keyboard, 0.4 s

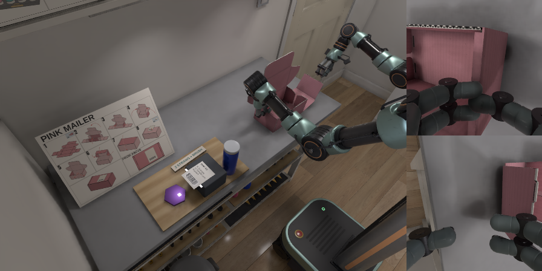R 607 819 1108, -38 87 -31, -68 -49 -55, 31, tips 0 -26 129, 12 23 131, -12 22 131. L 294 825 856, 39 88 26, -67 47 -57, 0, tips 0 3 126, 12 -1 128, -12 -1 127. Base. Camera 913, 0 76 65, 100 0 0

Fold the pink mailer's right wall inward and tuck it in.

R> a14 f48 s12 i3 l3 x3 thumb 0 1 0
